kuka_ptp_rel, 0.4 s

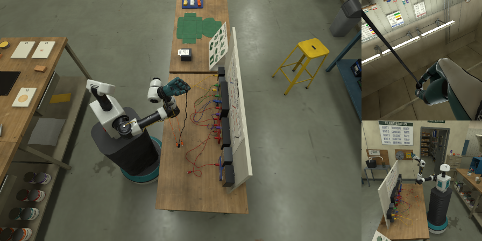R joints 90 10 111 -32 -69 -124, 349 -430 838, -5 -75 66, 100 1 9, 2, tips 14 35 124, 16 60 126, 6 45 62, -10 43 56, -22 42 51. Torso joints 324. Base. Camera 35 -869 1562, 25 40 -88, 80 -60 -5

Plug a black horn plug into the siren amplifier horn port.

PTP_REL {A1 0.12, A2 -0.01, A3 0.25, A4 0.08, A5 -0.30, A6 -0.23}
GRIP(0.0)
